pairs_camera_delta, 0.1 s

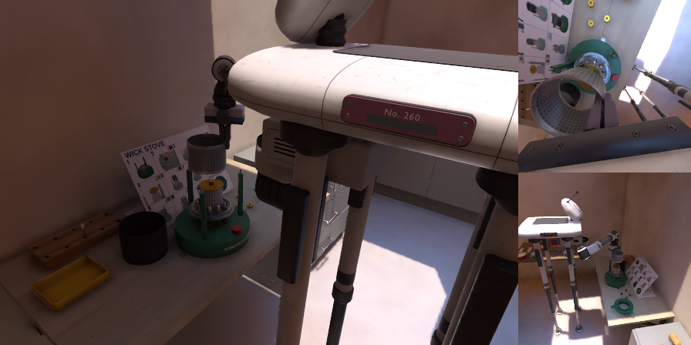R -103 -85 1034, -3 90 44, 100 7 -7, 3. Base. Camera 725, 3 -90 -44

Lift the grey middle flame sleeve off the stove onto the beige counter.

position x=-32 y=+2 z=-45 rotation rx=+0.2 ry=-6.3 rz=-3.1 grip=-3 | base forward=+0 left=+0 turn_left=+0.0
